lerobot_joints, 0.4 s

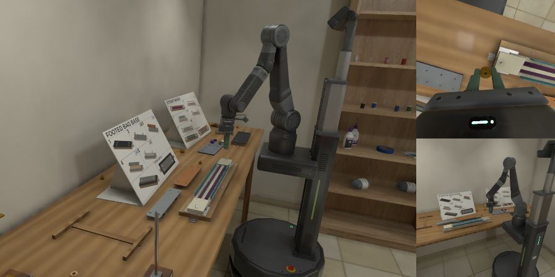R joints -46 27 116 -1 37 -153, 332 190 94, 0 -1 -100, -34 94 -1, 25. Torso joints 447. Base. Camera 68 1531 571, 25 -92 -31, -96 -28 6
{"j1.pos": -46.4, "j2.pos": 26.6, "j3.pos": 116.3, "j4.pos": -0.6, "j5.pos": 37.3, "j6.pos": -152.8, "grip.pos": 23, "t1.pos": 447.2, "forward.pos": 0.0, "left.pos": 0.0, "turn_left.pos": 0.0}

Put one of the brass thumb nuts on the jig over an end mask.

{"j1.pos": -53.1, "j2.pos": 27.6, "j3.pos": 114.2, "j4.pos": -0.2, "j5.pos": 38.2, "j6.pos": -164.1, "grip.pos": 0, "t1.pos": 447.1, "forward.pos": 0.0, "left.pos": -0.1, "turn_left.pos": 0.0}
